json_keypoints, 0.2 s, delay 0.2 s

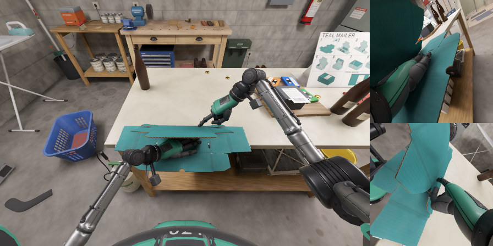R 485 -155 953, -2 -20 -98, 5 98 -20, 0, tips 32 81 83, 27 139 102, 6 40 64, -10 38 59, -21 37 55. L 383 10 853, 15 -34 -93, -54 76 -37, 30, tips 55 -104 74, 27 -143 97, 4 -153 102, -17 -145 98, -40 -123 86. Base. Head 0 45. Camera 97 1 1385, 67 0 -74, 0 -100 0
{"right": {"points": [487.2, -131.3, 1070.2, 484.1, -164.6, 954.5, 485.0, -145.0, 950.6], "thumb": [32.1, 80.9, 83.1], "index": [27.2, 138.8, 101.6], "middle": [5.5, 40.4, 63.7], "ring": [-9.9, 38.0, 59.0], "little": [-21.0, 37.4, 54.6]}, "left": {"points": [364.1, 51.9, 964.2, 369.2, 29.3, 843.9, 395.9, -8.3, 862.3], "thumb": [55.1, -103.7, 74.3], "index": [27.3, -143.4, 96.9], "middle": [4.2, -153.3, 101.6], "ring": [-17.5, -144.7, 97.6], "little": [-39.8, -122.6, 85.7]}, "base": [0.0, 0.0, 0.000], "head": [0.001, 0.786]}

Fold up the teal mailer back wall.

{"right": {"points": [536.6, -160.0, 1063.2, 535.8, -173.2, 943.5, 535.2, -153.2, 943.0], "thumb": [32.1, 81.0, 82.9], "index": [29.2, 147.5, 91.3], "middle": [5.5, 40.4, 63.6], "ring": [-10.0, 38.0, 59.1], "little": [-20.2, 37.3, 54.7]}, "left": {"points": [373.3, 49.0, 950.5, 372.4, 26.9, 831.2, 392.4, 0.1, 841.1], "thumb": [55.6, -104.4, 74.5], "middle": [4.2, -142.4, 112.5], "ring": [-25.4, -125.6, 113.5], "little": [-39.8, -122.6, 84.7]}, "base": [0.1, -0.1, 0.000]}
